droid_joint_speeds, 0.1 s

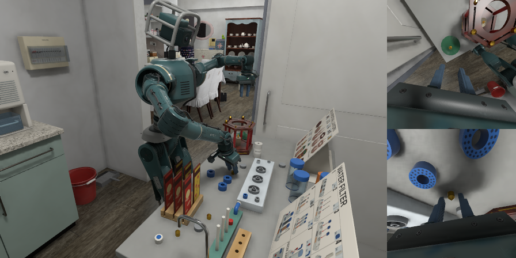R joints 74 49 -110 110 60 -42 15, 416 -134 847, 21 34 -91, -85 53 0, 33. L joints 130 76 -119 120 -77 95 -8, 361 341 1112, 0 0 -100, -76 -65 0, 33. Torso joints 465. Base. Camera 592 -1092 1436, -35 86 -37, 93 38 1

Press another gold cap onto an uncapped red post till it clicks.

[-0.07, 0.00, 0.00, -0.02, -0.15, 0.06, 0.06, 0.70, 0.00, 0.00, 0.00, 0.00, 0.00, 0.00, 0.00, 0.70, 0.000, 0.000, 0.000, 0.00]
